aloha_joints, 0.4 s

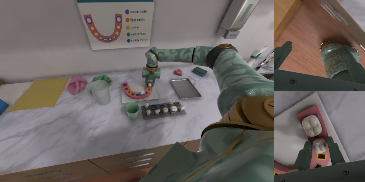R joints 95 65 -100 85 -117 89 -141, 515 -440 47, 1 0 -100, -69 -72 0, 33. L joints 62 71 -62 121 109 -107 82, 406 336 56, 0 0 -100, 0 -100 0, 110. Torso joints 270. Base. Head -38 45. Camera 159 -50 507, 56 -43 -71, -61 -79 0
[1.077, 1.244, -1.084, 2.120, 1.908, -1.867, 1.424, 1.00, 1.667, 1.131, -1.746, 1.490, -2.050, 1.558, -2.469, 0.30, 0.270, 0.000, 0.000, 0.000, -0.662, 0.787]

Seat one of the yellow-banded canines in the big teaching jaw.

[1.076, 1.244, -1.084, 2.120, 1.908, -1.867, 1.424, 1.00, 1.771, 1.170, -1.732, 1.581, -2.092, 1.705, -2.394, 0.30, 0.270, 0.000, 0.000, 0.000, -0.660, 0.788]
